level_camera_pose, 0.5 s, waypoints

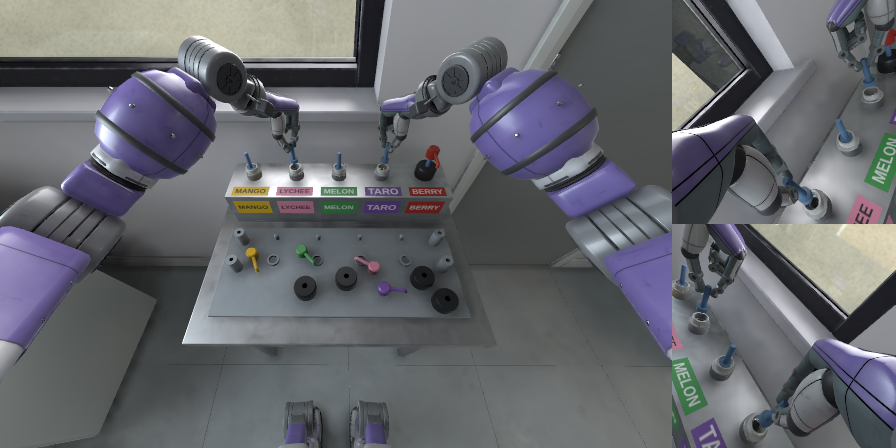R 120 341 461, -4 100 3, -50 -4 87, 0, tips 15 38 124, 16 57 125, 7 45 63, -10 42 56. L -106 342 467, 3 100 3, -50 4 -87, 1, tips 16 -34 124, 17 -55 126, 7 -45 65, -10 -42 58. Base. Head 0 55. Camera 546, 0 82 57, 100 0 0
R530585365496600503450496587000t500500500i500500500m500500500r500500500 L473586367503600503450504413001t500500500i500500500m500500500r500500500 B500500500 E500500

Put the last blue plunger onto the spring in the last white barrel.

R530592365496600503450495587000t502511496i501489496 L473593367504600503450505414000t501495499i501506498
